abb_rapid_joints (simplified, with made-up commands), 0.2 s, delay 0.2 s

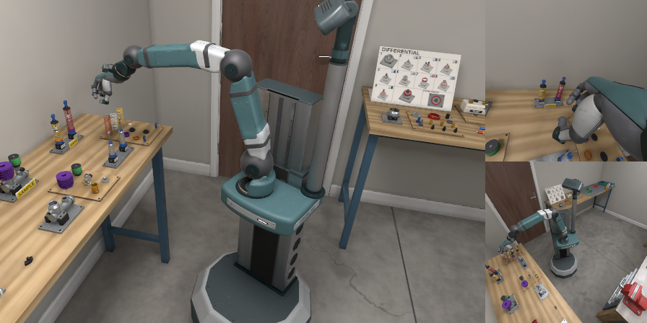R joints 71 9 91 35 37, 283 -557 216, 41 -9 -91, -17 -99 2, 18, tips 16 24 107, 17 70 107, 6 43 74. Torso joints 477. Base. Camera 968 582 790, -68 -49 -54, -61 79 6
MoveAbsJ [71.2,9.3,90.8,35.1,36.7], v10, fine, tool0;
g_MoveTo 17.9;
Set_thumb [16.3,23.7,106.7];
Set_index [17.0,69.7,107.5];
Set_middle [6.0,43.4,74.5];
Set_torso [476.5];
Set_base [0.0,0.0,0.0];

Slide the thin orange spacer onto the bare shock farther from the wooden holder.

MoveAbsJ [82.2,4.7,104.1,25.3,41.5], v400, fine, tool0;
Set_thumb [16.4,23.6,106.8];
Set_index [16.8,69.3,108.0];
Set_middle [6.0,43.4,74.6];
